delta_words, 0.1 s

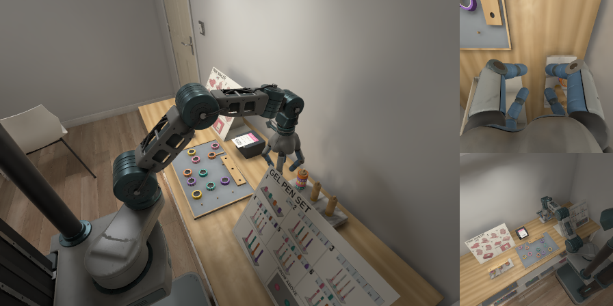R 165 600 640, 1 100 1, 94 -1 -33, 55, tips 0 -37 157, 37 0 157, 0 37 157, -37 0 157. Base. Camera 757, -3 64 77, 100 5 0

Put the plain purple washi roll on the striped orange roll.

R left 57 away 3 cw 1 open 1t500500500i499500500r501500500 B500500500
